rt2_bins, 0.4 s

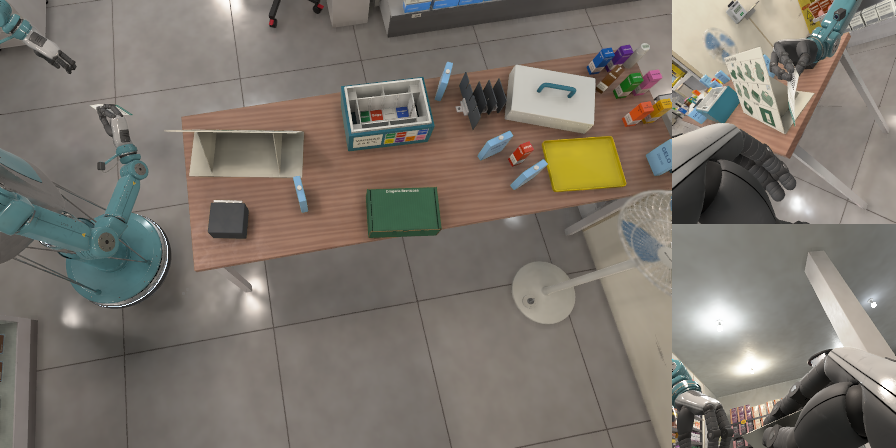R 416 -48 1025, 13 99 -4, 71 -6 70, 0, tips 16 40 124, 21 50 126, 4 52 125. L 459 177 1025, 0 0 -100, -29 96 0, 32, tips 15 -23 125, 21 -70 125, 4 -70 126. Base. Camera 244 -1122 2278, 24 17 -96, 59 -81 0

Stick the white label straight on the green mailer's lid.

0 128 128 128 128 128 128 255 128 128 128 128 128 128 128 128 128 128 128 128 128 128 128 170 128 128 128 128 128 128 128 128 128 126 125 128
